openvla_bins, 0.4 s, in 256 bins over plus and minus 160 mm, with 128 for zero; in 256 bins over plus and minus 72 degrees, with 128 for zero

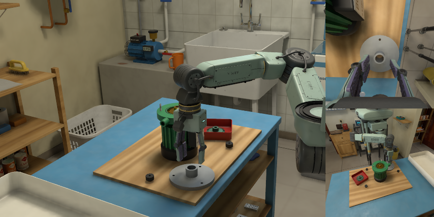R 87 141 1225, 6 93 37, 85 15 -50, 54. Base. Camera 676, -6 -93 -37

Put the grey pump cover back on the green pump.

128 132 129 127 129 128 114 128 128 128
